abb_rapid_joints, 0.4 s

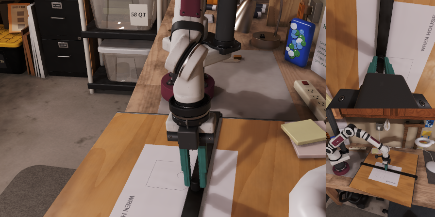R joints -47 48 79 -8 60 -12, 318 378 84, -5 10 -99, 61 -78 -11, 18. Camera 665 722 534, -53 -67 -52, -79 62 0
MoveAbsJ [-46.9,48.1,78.9,-8.4,60.0,-11.9], vmax, fine, tool0;
g_MoveTo 17.6;

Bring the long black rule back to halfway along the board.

MoveAbsJ [-40.8,47.7,80.9,-8.4,59.1,-17.4], vmax, fine, tool0;
g_MoveTo 0.0;
